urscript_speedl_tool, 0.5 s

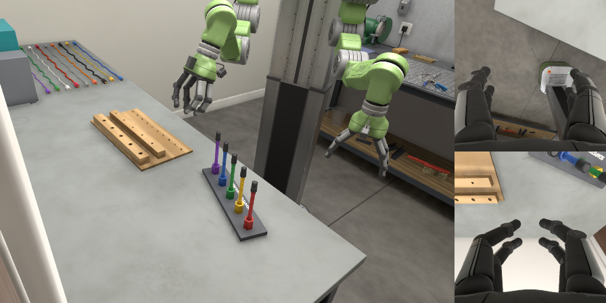R -81 409 850, -31 91 -28, 68 0 -74, 30, tips 18 -23 147, 18 23 147, -18 23 147, -18 -23 146. L 400 491 762, 0 100 0, -86 0 51, 126, tips 18 74 147, 18 -74 147, -18 -74 147, -18 74 147. Base. Camera 670, 4 54 84, 100 -8 0

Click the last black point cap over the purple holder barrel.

speedl(in_tool([-0.020, -0.007, -0.001, -0.02, -0.01, -0.03]), a=5) # right
rq_move(195) # right
set_thumb([0.000, 0.000, 0.000]) # right
set_index([0.000, 0.000, 0.000]) # right
set_middle([0.000, 0.000, 0.000]) # right
set_ring([0.000, 0.000, 0.000]) # right
speedl(in_tool([0.000, 0.000, 0.000, 0.00, 0.00, 0.00]), a=5) # left
rq_move(0) # left
set_thumb([0.000, 0.000, 0.000]) # left
set_index([0.000, 0.000, 0.000]) # left
set_middle([0.000, 0.000, 0.000]) # left
set_ring([0.000, 0.000, 0.000]) # left
set_base([0.000, 0.000, 0.000])
